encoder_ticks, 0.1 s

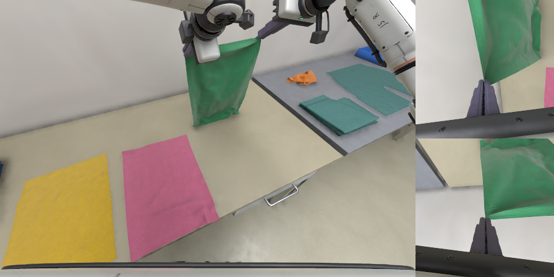R joints 85 31 -55 64 -112 63 -165, 766 -190 1194, 74 33 -58, -29 94 17, 1. L joints 122 2 -114 78 71 -82 9, 652 62 1180, 74 33 -58, -53 -24 -81, 2. Torso joints 402. Base. Head 0 50. Camera 148 1 1367, 64 0 -77, 0 -100 0
3020,2395,1420,2776,768,2761,174,1,3433,2076,748,2935,2861,1118,2154,2,402,0,0,2048,2049,2618

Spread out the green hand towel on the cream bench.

3005,2449,1415,2856,785,2808,183,0,3436,2075,770,2974,2898,1091,2181,0,403,0,0,2048,2048,2617
